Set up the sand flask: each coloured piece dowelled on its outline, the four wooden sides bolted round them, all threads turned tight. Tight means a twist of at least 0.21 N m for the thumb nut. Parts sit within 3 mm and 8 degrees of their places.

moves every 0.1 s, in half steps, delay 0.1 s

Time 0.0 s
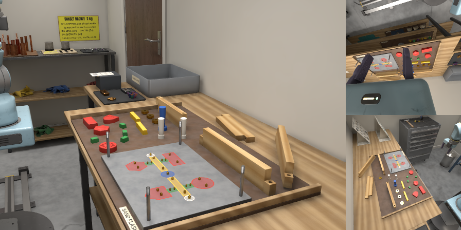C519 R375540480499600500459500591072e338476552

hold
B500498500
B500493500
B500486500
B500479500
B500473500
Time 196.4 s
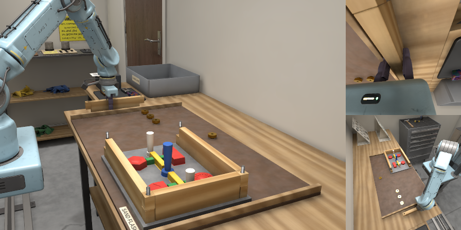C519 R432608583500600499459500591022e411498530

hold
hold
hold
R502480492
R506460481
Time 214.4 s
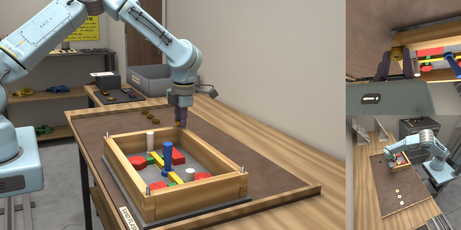C519 R504591485499600500533500406027e438498506

hold
hold
hold
R507500497500466500510
R511500496500430500509
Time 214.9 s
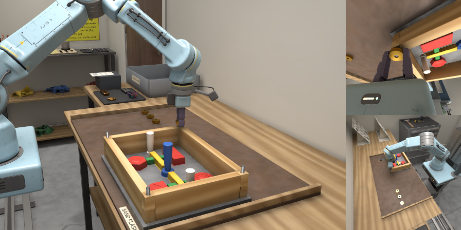C519 R504591485499600500518500402027e437500509

R514500501500406500500
R512500509500394498500
R510500512500390498500
R508498512500390500500
R505498515500390500500
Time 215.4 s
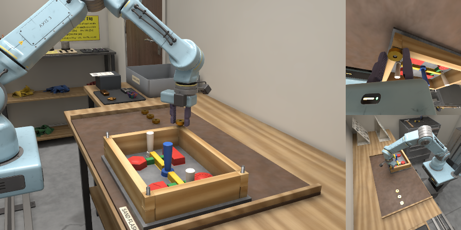C519 R507591486499600499590500456036e440495500

R503500517502388500500
R499500516502388500500
R495500513500390500500
R491500512500390500500
R489500512500390500500
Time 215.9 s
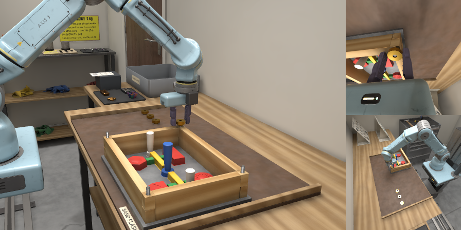C519 R507591490499600500582501557036e441491489

R488500510500388500500
R484500507502388500500
R483500503502390500500
R484500499500390500500
R484500497500392500500
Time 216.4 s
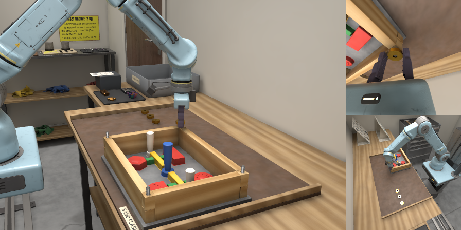C519 R503591492499600500490500600036e442488479

R485500493500390500500
R488500489500390500500
R490500488502390500500
R493500486502390500500
R495500485502390500500
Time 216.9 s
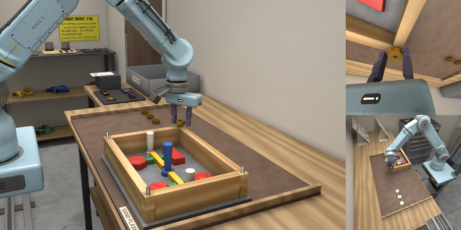C519 R500591490499600499409499540036e442486468

R499500484500392500500
R503502484500390500500
R505502485502392500500
R507500487502396500500
R508500490500412500500e512514462
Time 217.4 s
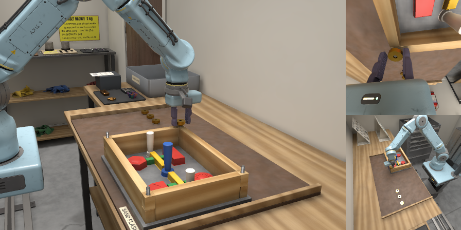C519 R500591486499600500419499441036e444488456

R509500498500440500489
R503500503500496500500
R496500507500554500500
R492500509500590500500
R494500511500604500500
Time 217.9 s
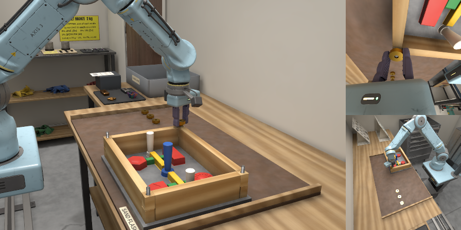C519 R501591486499600499423499436028e446490453

R495500513500608500496
R499500514500610500500
R501500515500612500500
R505500513498614500500
R508500512498614500500
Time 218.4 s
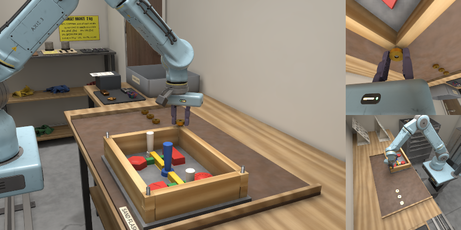C519 R500591489499600500406499535028e443487464

R510500510500614500500
R512500509500614500500
R513500505498614500500
R516500501498616500500
R515500499500614500500
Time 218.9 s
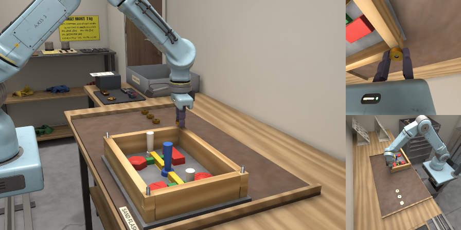C519 R503591492499600500488500599027e442487476

R515500495500616500500
R514500493500618502500
R512500490500618502500
R511500488498616500500
R507500487498614500500
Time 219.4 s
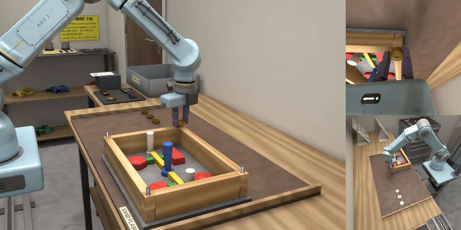C519 R506591490499600500584501554027e441490487

R503500484498614502500
R501500486500614502500
R497500485500616500500
R495500487498614500500
R492500488498616502500
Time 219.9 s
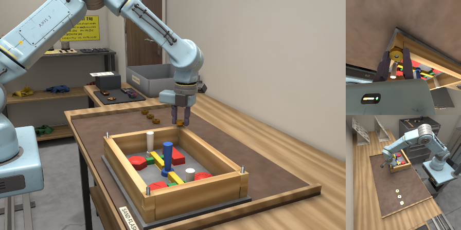C519 R506591487499600500587501451027e440494498

R490500490498618502500
R488500491498616500500
R491500496500582500500
R497500497500532500500
hold
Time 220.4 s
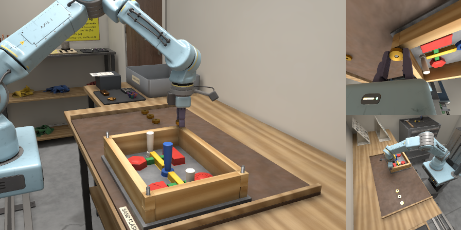C519 R504591485499600500514500401027e437499509

hold
R505500497500466500510
R511500496500430500509
R512500501500408500500
R512500509500396500500
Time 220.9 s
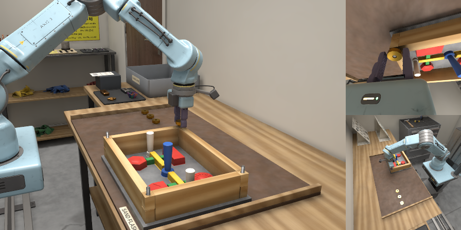C519 R505591484499600500546500411036e438498506

R512498513502390500500
R509500514502388500500
R505500515500388498500
R501500516500392498500
R497500516502392500500
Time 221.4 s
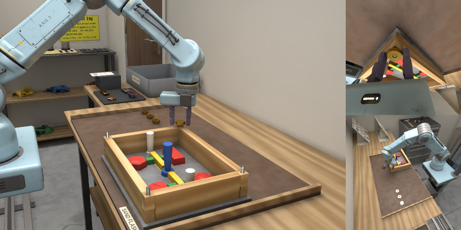C519 R508591488500600499600500495036e441493495

R495500515500388500500
R493498513500388500500
R489500512500388500500
R488502510500390500500
R484500507500390500500
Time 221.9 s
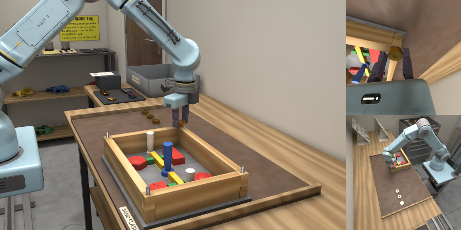C519 R506592492499600500553501585037e442490486

R483498503502388500500
R484500499502390500500
R486500497500390500500
R487500495500390500500
R486500489500390500500
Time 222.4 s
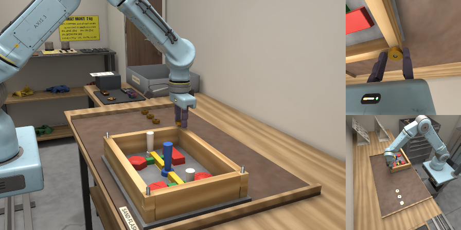C519 R501591492499600500451500587037e442487475

R488500487500390500500
R493500486502390500500
R495502485502390500500
R499500484500388500500
R503500486500392500500e510510451
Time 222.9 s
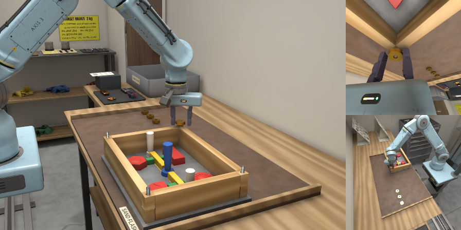C519 R499592488499600500400499501036e443487463

R505502485502394500500
R508500483502396500500
R508500491500412500500
R509500498500440500489
R503500503500494500500
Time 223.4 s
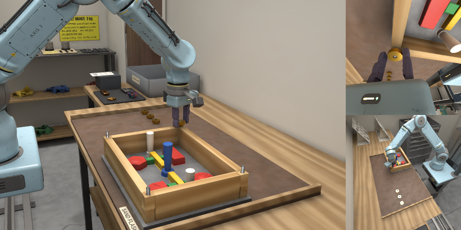C519 R501592485499600499439499421037e446490452

R497500505500552500500
R494500511500588500500
R493500513500606500500
R495500513500610500497
R499500514500612500500
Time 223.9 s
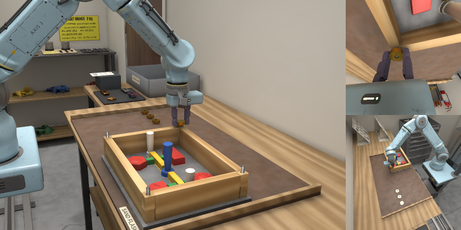C519 R500592487499600500404499472028e445488457

R501500515500614500500
R505500513498616500500
R508500512498614500500
R510500510500616500500
R512500509500616500500
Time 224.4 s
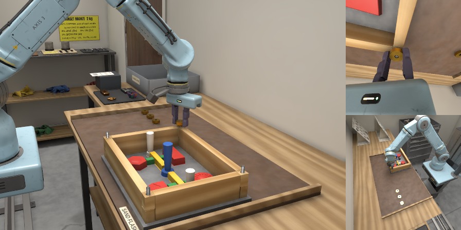C519 R501592491499600500431500572027e443487469

R515500505498614500500
R516500503498614500500
R516500499500616500500
R515500495500614500500
R514500493498616500500
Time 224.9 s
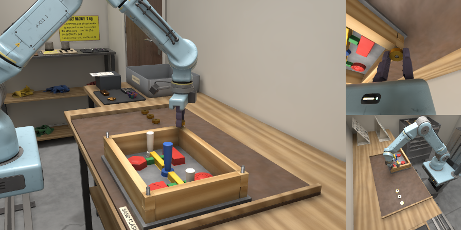C519 R504592492499600500533500594028e442488481

R512500490498614500500
R511500488500616500500
R507500485500618500500
R503500484498616502500
R501500484498616502500
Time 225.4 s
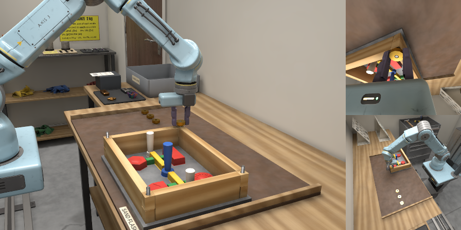C519 R507592489499600500599501513028e441492491

R497500483498616500500
R495500485500616500500
R492500488500614502500
R488500489498616502500
R488500491498612500500
